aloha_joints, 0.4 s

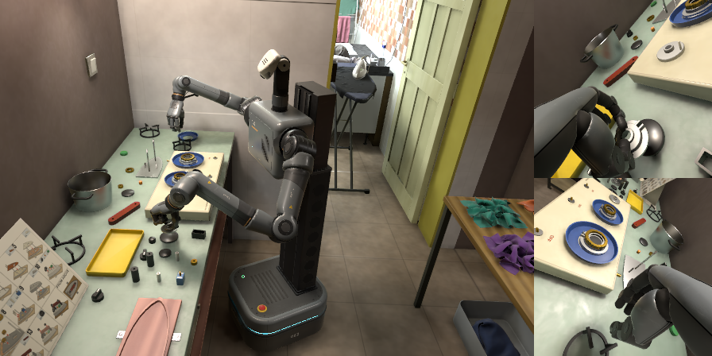R joints -32 64 53 111 100 -97 -47, 325 -548 964, -10 -10 -99, 68 71 -14, 20, tips 17 28 123, 25 64 125, 6 64 124, -13 40 66. L joints 25 38 -17 114 59 -83 -12, 561 149 892, -1 -1 -100, -60 80 0, 7, tips 18 -30 108, 25 -60 110, 6 -45 63, -14 -43 56. Torso joints 597. Base. Camera 770 1312 1762, -40 -77 -50, -90 44 4
[0.441, 0.655, -0.296, 1.985, 1.031, -1.448, -0.203, 0.07, 0.018, -0.030, 0.108, 0.025, -0.060, 0.110, 0.006, -0.045, 0.063, -0.014, -0.043, 0.056, -0.556, 1.111, 0.920, 1.946, 1.753, -1.691, -0.826, 0.20, 0.017, 0.028, 0.123, 0.025, 0.064, 0.125, 0.006, 0.064, 0.124, -0.013, 0.040, 0.066, 0.597, 0.000, 0.000, 0.000]

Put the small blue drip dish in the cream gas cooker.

[0.442, 0.655, -0.296, 1.986, 1.031, -1.449, -0.202, 0.00, 0.020, -0.040, 0.104, 0.024, -0.050, 0.104, 0.006, -0.045, 0.064, -0.013, -0.043, 0.056, -0.570, 1.169, 0.897, 1.686, 1.617, -1.632, -0.819, 0.21, 0.017, 0.028, 0.124, 0.025, 0.065, 0.124, 0.006, 0.064, 0.124, -0.013, 0.040, 0.066, 0.597, 0.000, 0.000, 0.001]
